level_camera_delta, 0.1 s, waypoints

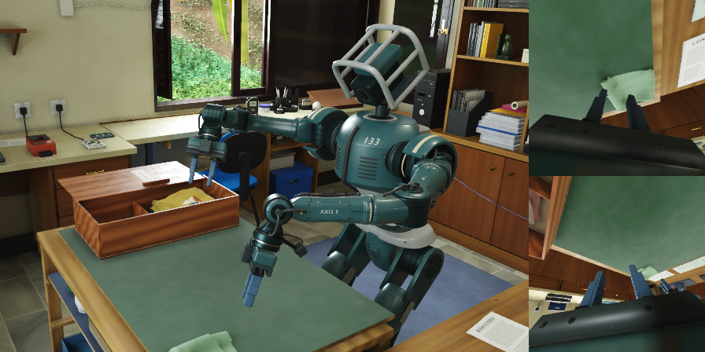R -170 512 1445, -15 83 -54, 99 12 -9, 42. L -15 633 1023, -28 94 -21, 8 -19 -98, 35. Base. Camera 764, 1 32 95, 100 -3 0

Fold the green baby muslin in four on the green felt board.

R528504479484510498500 L491507508504486505500 B500500500
